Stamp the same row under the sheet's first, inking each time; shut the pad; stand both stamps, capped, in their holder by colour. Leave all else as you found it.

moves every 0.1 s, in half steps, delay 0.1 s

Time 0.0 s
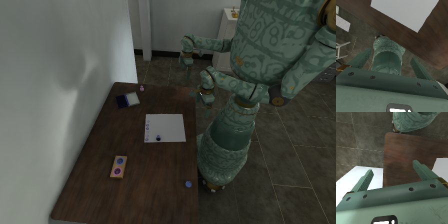C547 R533669493501600500525500403110e605614492 L552673415500600500475500597110e615613380

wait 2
R497502503504498501500
R492504509509492503500
R488504514514488506500
R483504520521482506500
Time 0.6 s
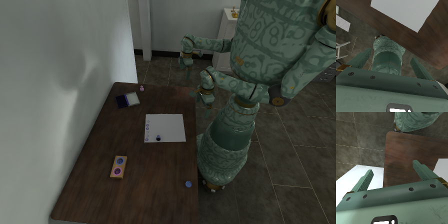C547 R532669494499600505529505404110e605614492 L552673415500600500475500597110e615613380

R478504523526476509500e496500499
R469502528531472512500e496500495
R461496529537466512500e494500495
R452490527544458514500e493500498
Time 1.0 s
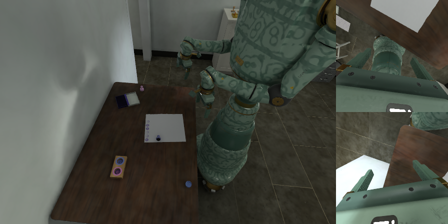C547 R526670499489596524545527415110e603614492 L552673415500600500475500597110e615613380

R442482522548450515500e496500499
R433470512553444517500e493502498
R424460498560438518500e493500498
R418450477564430518500e493500498
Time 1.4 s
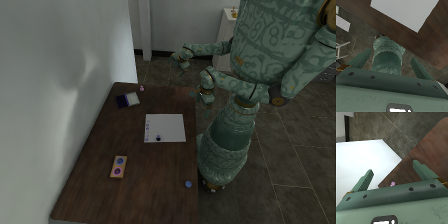C547 R513665503465579549567558454110e602614492 L552673415500600500475500597110e615613380

R414440451568424519500e493500498
R413432420577416519500e492502500
R415418385588406522500e487500504
R425406362599406523500e482500510
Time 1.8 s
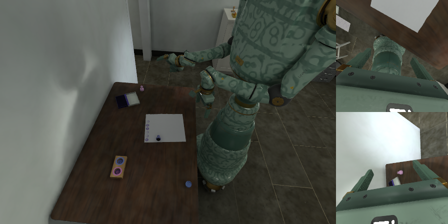C547 R494652490425543550563571533110e599615492 L552673415500600500475500597110e615613380

R439394360611416527500e470500517
R454382376619434535500e459500529
R470368392625450546500e448496541
R485362402626464558500e441492547
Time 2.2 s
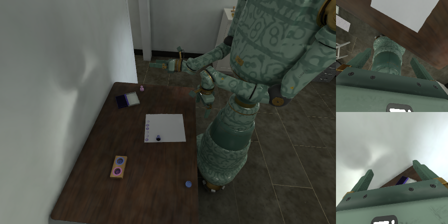C547 R481629462401496514513516598110e591614497 L552673415500600500475500597110e615613380

R507368404625476569500e438486550
R530384399624484578500e434482551
R551410399620488585500
R568438400616492595500
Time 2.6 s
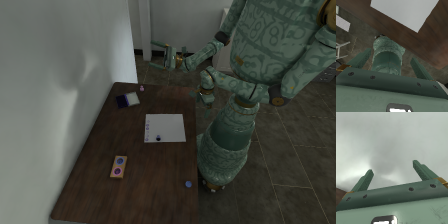C547 R484602440416454471512432573110e578611507 L552673415500600500474500597110e615613380

R583470408610494603500
R593502422604494611500
R597536442598492617500
R593566464590488619500
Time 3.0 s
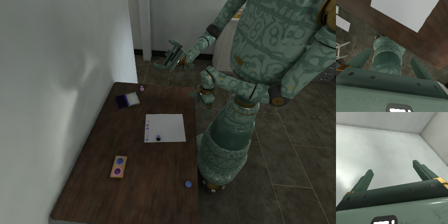C547 R501599422459449424570430510110e567604517 L552673415500600500474500597110e615613380

R588584486580482620500
R580588503570474621500
R572570510554462615500
R571538506536448606500
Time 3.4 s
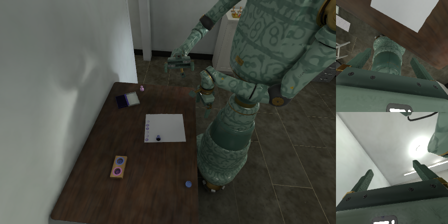C547 R519616419505486401599510503110e556594526 L552673415500600500475500597110e615613380

R569508500524436595500
R563496502522430587500
R547500517522432581500
R526508532522436575500
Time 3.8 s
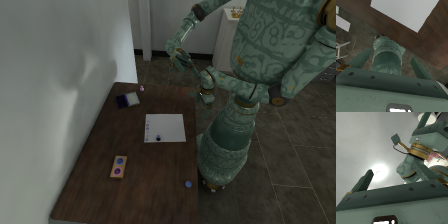C547 R533619419546523415558565549110e541580524 L552673415500600500474500597110e615613380

R507514544525440570500
R487516554528446567500e457434488
R470512559529452562500
R458508561528456558500
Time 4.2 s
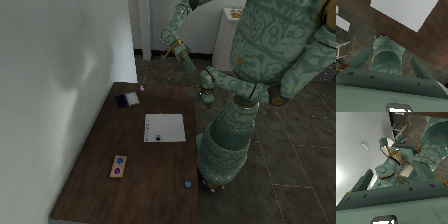C547 R533622429554564445496567574110e531566522 L552673415500600500474500597110e615613380

R448502562529460554500
R440494558528466550500
R439488554526472546500
R440484551525476541500
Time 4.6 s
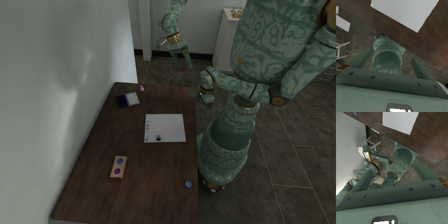C547 R523623440537588471456544578110e527556522 L552673415500600500475500597110e615613380

R445480546523480535500
R449478540520482532500
R457478532518486526500
R464480525515490523500
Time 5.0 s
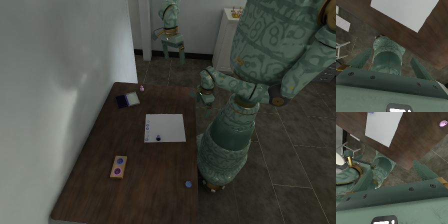C547 R509618451511599492434514574110e525543521 L552673415500600500474500597110e615613380

R473482521512492517500e498484499
R481486514507496510500
R490492507504498505500
hold
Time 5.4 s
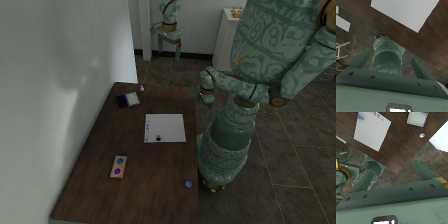C547 R504615455501600500430501571110e525541521 L552673415500600500474500597110e615614380

hold
hold
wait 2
L497498503500504500500
L490494509502514501500
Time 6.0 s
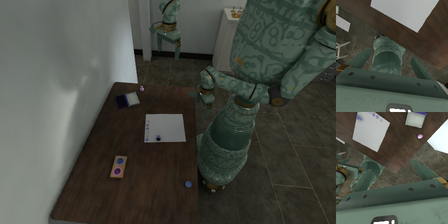C547 R503615455500600500430500571110e525541521 L552673415501600500475500597110e614614380

L478490517504526501500e468490491
L468486524504538501500e450486486
L461480529502550501500e437482485
L454476526502562501500e426476485
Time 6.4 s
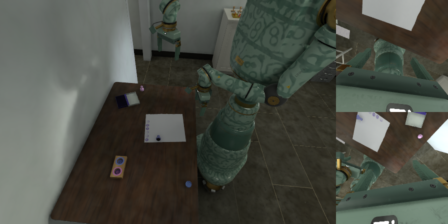C547 R503615455500600500430500571110e525540521 L547670420500600503498497600110e605611378

L448474522502570499500e417466481
L445472510498574499500e410456479
L440468495495578497500e405444476
L437464477493578496500e405434476
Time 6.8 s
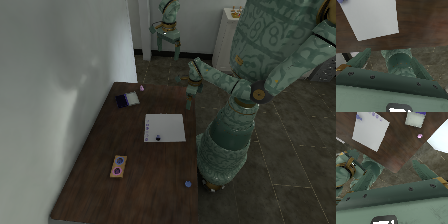C547 R503615455500600500430500571110e525540521 L535665423502600501550498587110e585601374

L432460460488574495500e410424477
L427452445486570494500e414416478
L424444433485562492500e423412481
L423436423483554493500e432408483
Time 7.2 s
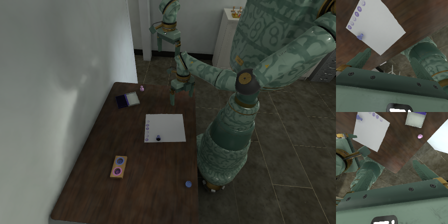C547 R503615455500600500430500571110e525540521 L519656414504599490588501548110e566584369

L421426419484546494500e443408486
L426422420486538494500e455412489
L434424428488530495500e465420494
L444428438491524498500e474430491
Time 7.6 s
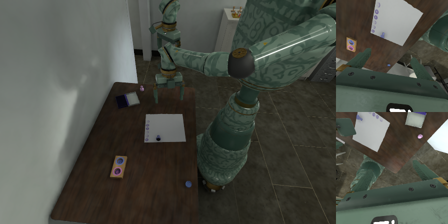C547 R503615455500600500430500571110e525540521 L503640396504597478599500516110e556565367

L453434449494518500500e481442493
L468452462494512500500e489460497
L480470477496508499500e496472499
L493484490e498488499
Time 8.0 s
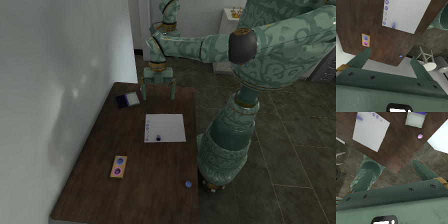C547 R503615455500600500430500571110e525540521 L493628386501596473600500504110e553555366

hold
hold
hold
hold
R501500502 L500502500
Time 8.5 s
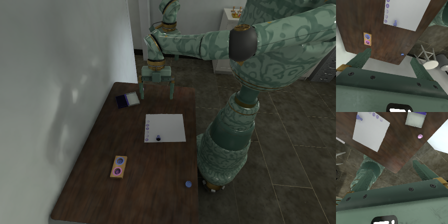C547 R503615455500600500430500571110e525540521 L493627385501596473600500503110e553555366

R501506502 L500506500
R502516499e501520502 L502514501e501526498
R502524499e498532501 L502524501e502542493
R502532499e499540502 L500534500e500548494
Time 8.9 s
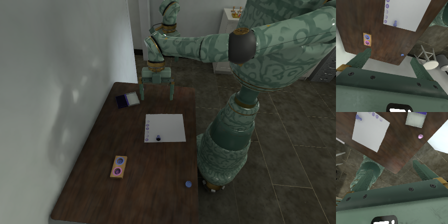C547 R504619456500600500430500571110e525544522 L493630386501596473600500503110e553560365

R499538498e496544501 L499538498e500550494
R500548500e496550501 L500548500e501556496
R500554500e496552501 L500554500e499560498
R502550499e496552501 L501550502e499558496
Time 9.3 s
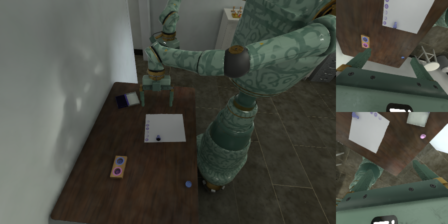C547 R503628455500600500430500571110e524552522 L493639385501596473600500503110e553569365

R502546499e496550501 L502546499e498554494
R500538500e496544501 L502540499e498548492
R500538500e496542501 L500540500e496546493
R500540500e494544502 L500540500e496548493
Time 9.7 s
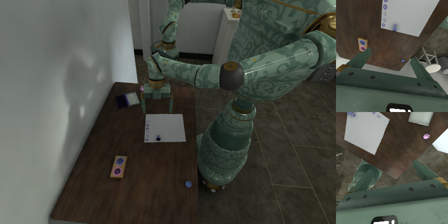C547 R503639455500600500430500571110e523565522 L493651386501596473600500503110e553583363

R500544500e494546502 L502542499e498550492
R502540499e494542502 L502540499e496546493
R502538501e494542502 L500538500e496544493
R502536501e495542504 L500536500e495544491
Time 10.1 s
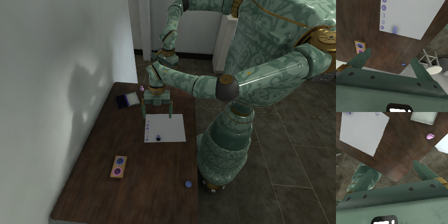C547 R503648455500600500430500571110e522575523 L493660385501596473600500503110e552593362

R500540500e494544502 L501540502e495546491
R500542500e494544500 L500544500e496548493
R502540499e494542502 L502540499e495546491
R502536499e492542502 L502536499e495544489
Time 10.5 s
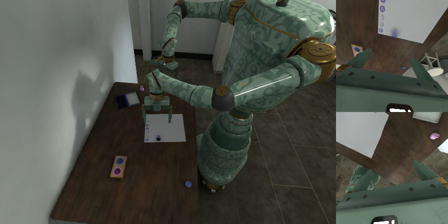C547 R503657455500600500430500571110e520584523 L493669386501596473600500503110e551604360

R500538500e492544502 L502536499e493544490
R500538500e492544502 L500538500e493544492
R502538499e492542502 L500538500e493544492
R502536501e492542502 L502538499e493544490
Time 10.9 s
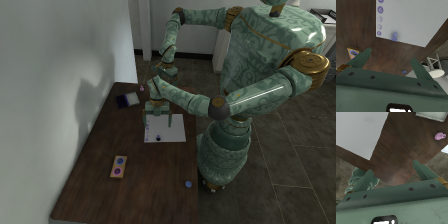C547 R503665455500600500430500571110e519594524 L493677385501596473600500503110e549613357

R501538502e492544502 L502538501e493546490
R500540500e492544502 L500540500e493546490
R502538499e490544503 L500538500e491544490
R502536499e490544503 L500536500e490542488
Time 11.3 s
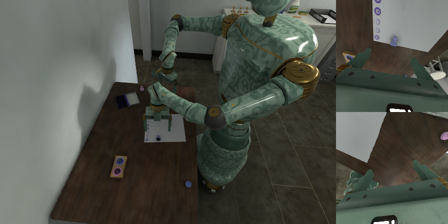C547 R503674455500600500430500571110e517604524 L493686385501596473600500503110e548623355

R500532500e490544503 L502532499e490540486
R500526500e491540505 L502526499e489538484
R502516499e493528504 L500516500e490524488
R502508501e499516502
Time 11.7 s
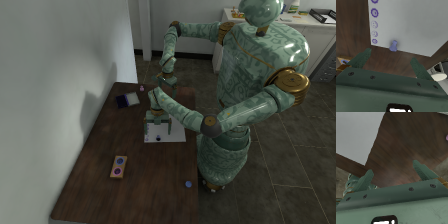C547 R503680455500600500430500571110e515612525 L493692385501596473600500503110e545631352

hold
hold
hold
hold
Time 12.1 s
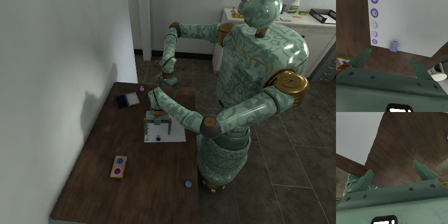C547 R503680456500600500430500571110e515612525 L493692385501596473600500503110e545631352

L502504499500500500460
L506516500501500502460
L508528500501500502460
L505532496500500500478
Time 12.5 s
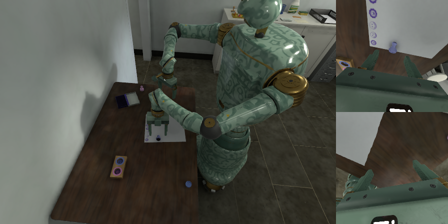C547 R503680456500600500430500571110e515612525 L494695385500596473600500503053e546633352

L504530493
L502528493
L500526492
L501520496
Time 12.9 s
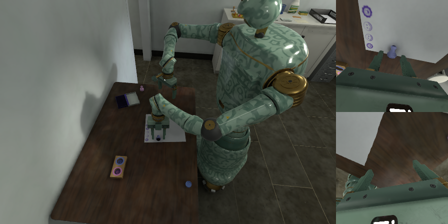C547 R503680455500600500430500571110e515612525 L494702384501596473600500503048e548636353

L501510498
L502504499
hold
hold
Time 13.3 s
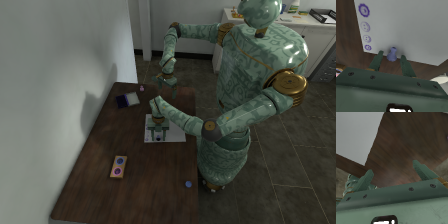C547 R503680455500600500430500571110e515612525 L494703383501596473600500503048e548637353

L500498500501500502460
L500500500501500502460
L502500499500500500460
L502500499499500498490
L500500500500500500490
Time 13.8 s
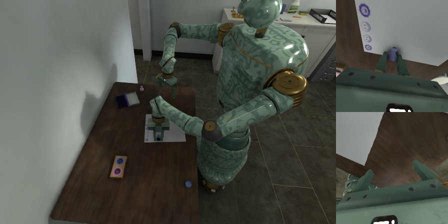C547 R503680456500600500430500571110e515612525 L494703383500596473600501503026e548637352

L500502500500500500490
hold
hold
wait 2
R498490501486500502460 L502478499
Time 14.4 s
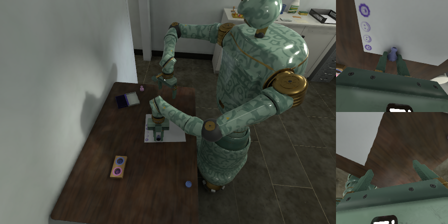C547 R503680456500600500430500571110e515612525 L494703383501596473600500503026e548637352

R496478501470500503460 L502456506502500499500
R495464506451500504460 L503440532515502500500
R493456504439500504470 L506438561530502497500
R490456503435500505500 L508452589544504495500
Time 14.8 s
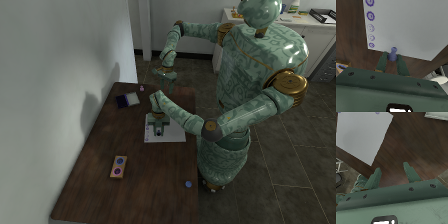C547 R502675456498596473430517569047e523614536 L494693388500598480600500502026e547633350

R491460498437500504500 L509470608555506496500
R491476492451500504500 L510478618560506497500
R492494488472500504500 L508478617562506498500
R495502489488500502500 L508478617562506498500
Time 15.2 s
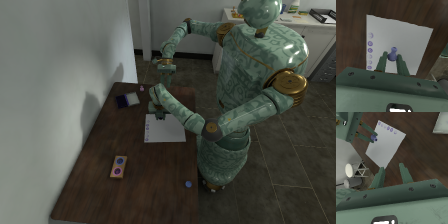C547 R500668455494579438428540557040e537615551 L496686412504598521600497497026e548635351

R498504494 L508476617561506501500
L510474616561506501500
L510474610559504501500
R502500499 L506478588549502502500
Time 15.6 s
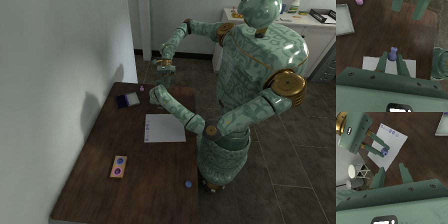C547 R499669454494577436428541556040e538616551 L498680439507576565600499491026e552646360

L504484563536502502500
L504492534519500501500
L502498512
hold
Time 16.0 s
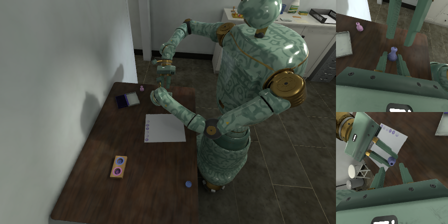C547 R499669454494577436428541556040e538616551 L499678448507564577600501491026e554650365

hold
R497508489 L502500499
R491516478
R493520475
R498518480
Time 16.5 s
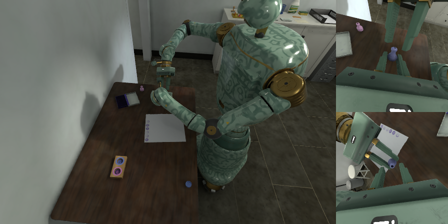C547 R498671451494577436428541556040e535618548 L499678448507564576600501491026e554650365

R500514487
R500508494
hold
R499500498
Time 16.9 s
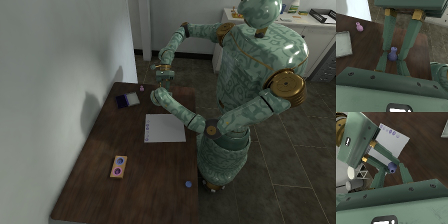C547 R498674449494577436428541556040e534620547 L499678448507564576600501491026e554650365

R502500499500500500460
hold
hold
R502498499
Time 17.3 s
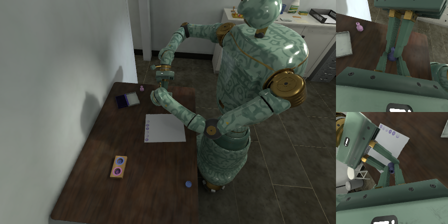C547 R498674449494577436428541556014e534620547 L499678448507564576600501491026e554650365

L500500500500500500524
hold
L500498500
R500498500
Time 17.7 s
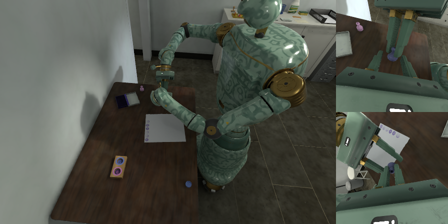C547 R498674449494577436428541556014e534620547 L499678448507564576600501491050e554650365

hold
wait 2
B501500503
B503501511
B505503523
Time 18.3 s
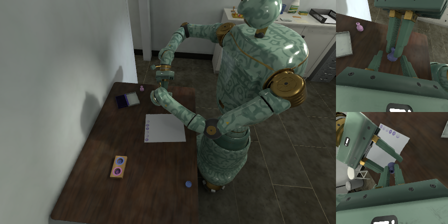C547 R498674448494577436428541556014e532620545 L498678447506564576600501491050e554650364

B508505536
B511507547
B514508556
B515509564
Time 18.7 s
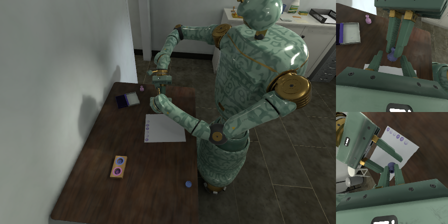C547 R494674430502577436422541547014e514620528 L495678429497564577600501503050e561650352

B516510570
B517511575
B518511576
B518511576
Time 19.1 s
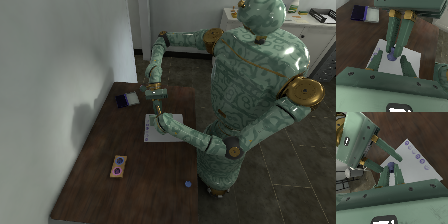C547 R493674396516577438414541529014e491620496 L494678396481564574597501525050e576650334

B517510573
B516509569
B515509563
B513508556
